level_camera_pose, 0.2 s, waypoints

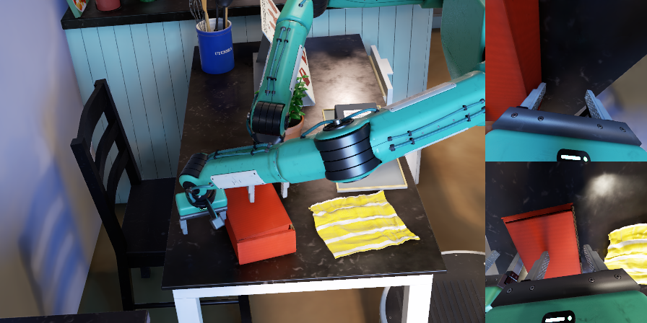R -16 960 1277, -8 100 -1, 97 8 24, 71. L -175 1008 1236, -9 94 33, -97 0 -25, 80. Base. Camera 1043, -4 56 83, 100 8 0
R496740569492600499597508524071 L456752559491594533403500475080 B500500500

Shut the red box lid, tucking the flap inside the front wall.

R496743569500600501597500524070
